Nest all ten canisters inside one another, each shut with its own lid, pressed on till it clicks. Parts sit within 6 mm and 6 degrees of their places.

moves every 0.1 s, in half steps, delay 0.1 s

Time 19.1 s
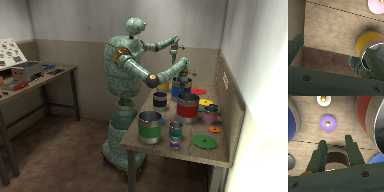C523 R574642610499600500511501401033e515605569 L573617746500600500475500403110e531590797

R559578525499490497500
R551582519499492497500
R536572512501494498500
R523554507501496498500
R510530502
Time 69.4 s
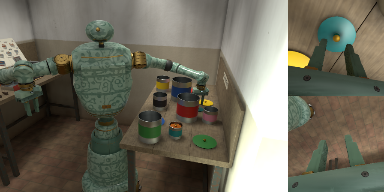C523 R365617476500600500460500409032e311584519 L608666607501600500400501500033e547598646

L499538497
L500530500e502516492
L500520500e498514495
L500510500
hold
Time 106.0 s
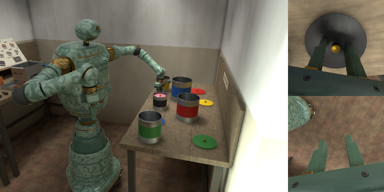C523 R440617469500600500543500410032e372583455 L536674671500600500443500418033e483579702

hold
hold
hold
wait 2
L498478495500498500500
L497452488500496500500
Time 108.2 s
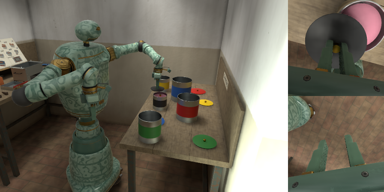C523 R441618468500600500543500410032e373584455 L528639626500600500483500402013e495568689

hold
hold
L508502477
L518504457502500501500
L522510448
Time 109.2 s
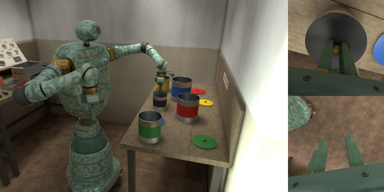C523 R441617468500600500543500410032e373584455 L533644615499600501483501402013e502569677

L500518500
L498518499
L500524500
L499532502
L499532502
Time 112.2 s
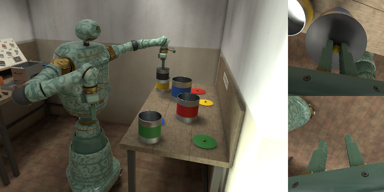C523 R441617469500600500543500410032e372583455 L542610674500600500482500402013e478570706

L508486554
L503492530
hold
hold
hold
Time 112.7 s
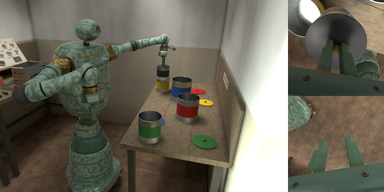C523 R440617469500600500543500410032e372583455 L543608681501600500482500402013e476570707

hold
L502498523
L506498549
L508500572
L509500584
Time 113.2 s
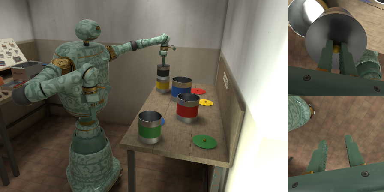C523 R441617469500600500543500410032e372583455 L544608690501600500482500402013e475571708

L508502586
L507506579
L505512560
L505518537
L501522516
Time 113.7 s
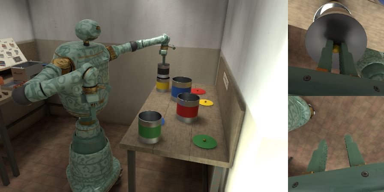C523 R441617469500600500543500410032e372583455 L546611707501600500482500402013e475572708

L500524504502500501500
L498526499
L498524499
L498524499
L498524499
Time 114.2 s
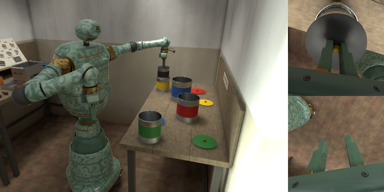C523 R441617469500600500543500410032e372583455 L547618709501600500482501402013e474573708

L498528499
L500532500
L499532502
L497532501
L498532499
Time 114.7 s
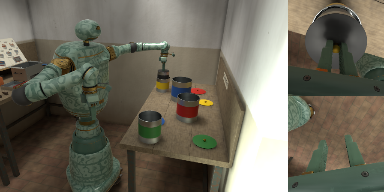C523 R441617469500600500543500410032e372583455 L547627709501600500482500402013e474575709

L498532499
L500530500
L500530500
L498532499
L498532499
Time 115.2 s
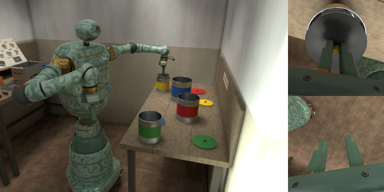C523 R441617469500600500543500410032e372583455 L547637709500600500483500402013e474576709

L498532499
L498530499
L497526501
L497520501
hold
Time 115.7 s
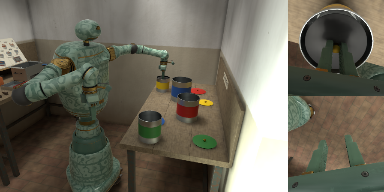C523 R441617469500600500543500410032e372583455 L546646709500600500482500402013e475577708

L500500500
hold
hold
L500496500
L500496500500500500510
L500496500500500500507
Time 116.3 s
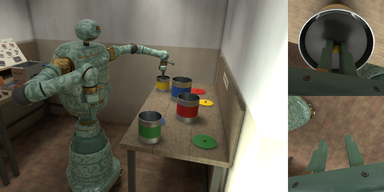C523 R440617469500600500543500410032e372583455 L547646709500600500482500402013e475577708

L498496499
hold
L499496502
L500480500
L499460497500502500500
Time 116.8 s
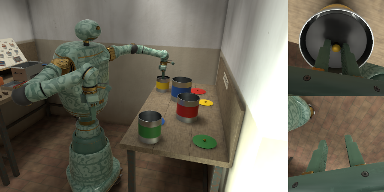C523 R440617469500600500543500410032e372583455 L547645709500600500482500402020e475577708

L499434493500506500500
L502418490500508500513
L502426490499510502500
L502446492499508502500
L502472496502504501500
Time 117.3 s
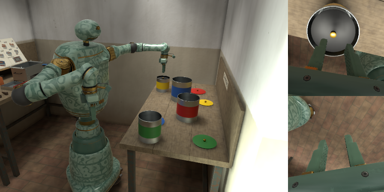C523 R440617468500600500543500410032e372583455 L547628707500600500476500403033e474575709

L501490498
hold
hold
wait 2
B501502497
B504510486
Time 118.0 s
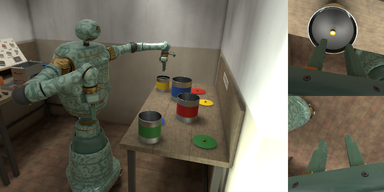C523 R440617469500600500543500410032e372583455 L548626706500600501475501403033e475574708

B508520472
B512531457
B516539446
B519546435
B521549429
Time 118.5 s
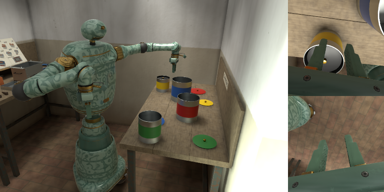C523 R433617475500600500528500404032e363583473 L578626691500600501460501409033e507574705

B523551426
B523552427
B521550430
B519544437
B516537447
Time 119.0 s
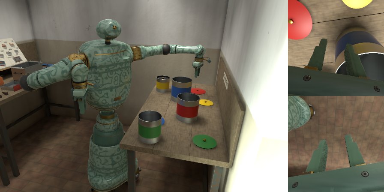C523 R424617485500600500504500400032e356583497 L616626661500600501439500421033e546574693

B512529459
B507520473
B503509488
hold
hold
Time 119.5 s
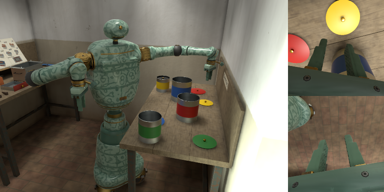C523 R421617490500600500493500400032e355583512 L631626644500600501431500428033e569574682

hold
hold
hold
hold
hold
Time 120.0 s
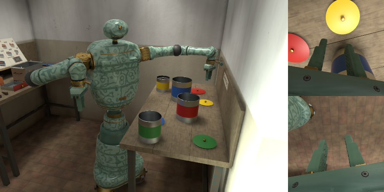C523 R421617490500600500493500400032e355583512 L631626644500600501431501428033e569574682

L500526496500504500500
L500556491500508500500
L498582486500514500500
L498598481500516500500
L499606479498518499500
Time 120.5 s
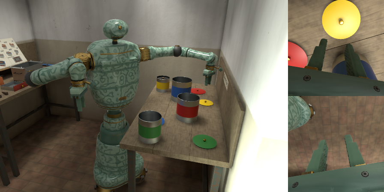C523 R421617490500600500493500400032e355583512 L630639642500600501426500433033e569576681

L500606482498518499500
L498588486498514499500
L499562488500510500500
L500532496500506500500
L499510497
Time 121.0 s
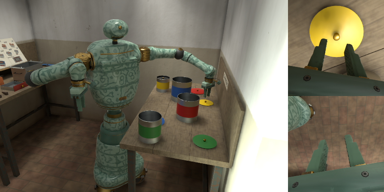C523 R421617490500600500493500400032e355583512 L630662638500600500418500443033e572580673

hold
hold
L499516502
L499534502
L499542502
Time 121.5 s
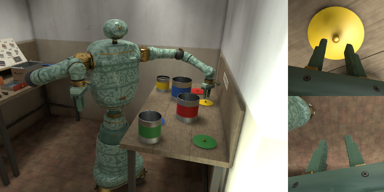C523 R421617490500600500493500400032e355583512 L630666638500600500418500443033e573581671

L499542502
L499532502
L500520500
L500510500
hold
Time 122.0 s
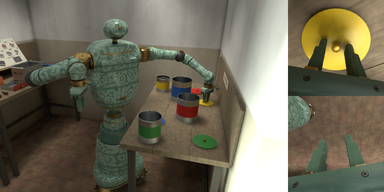C523 R421617490500600500493500400032e355583512 L630673638500600500418500443033e574584668

hold
L500498500498500499467
hold
hold
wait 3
L497478501
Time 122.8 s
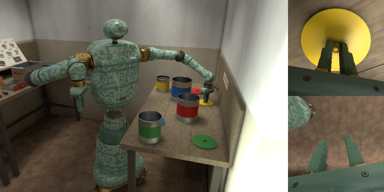C523 R421617490500600500493500400032e355583512 L630673638500600499418500443014e574584669

L494452504503500499500
L487428505
L481414507
L476406509
L475404510
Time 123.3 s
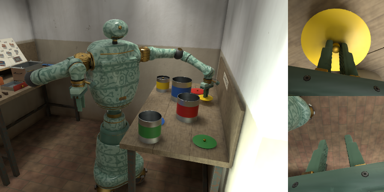C523 R421617490500600500493500400032e355583512 L628660639501600500418501443014e571579677

L476402509
L474404508
L473406510
L473412510
L474430508
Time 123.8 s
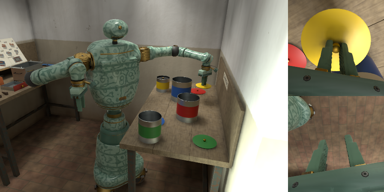C523 R421617490500600500493500400032e355583512 L622634641501600500418501443014e565576688

L477452507e491504514
Re503504499 L487474505e495508506
hold
L498498499
L497502501
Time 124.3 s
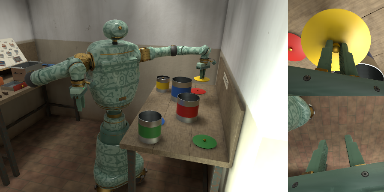C523 R421617490500600500493500400032e355584512 L617623642501600500418501443014e563577691

B500500501
B498498508
B496495520
B493491535
B490488549
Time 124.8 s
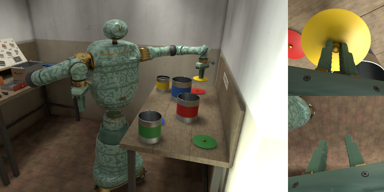C523 R423617490500600500496500400032e357584510 L616623647500600501419501441014e560577694

B488486560
B487484568
B486482572
B485482574
B485482572
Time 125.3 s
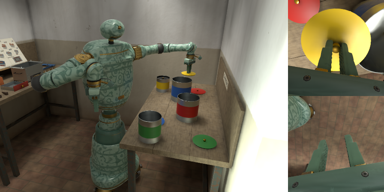C523 R443617489500600500518500402032e374584494 L596623685500600501434501425014e532577718

B487483567
B488485560
B490489549
B493492536
B496495521
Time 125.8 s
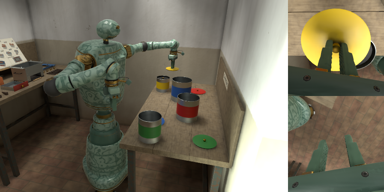C523 R463618493500600500540500408032e395584482 L566623719500600501454501411014e496577737

hold
hold
hold
hold
hold
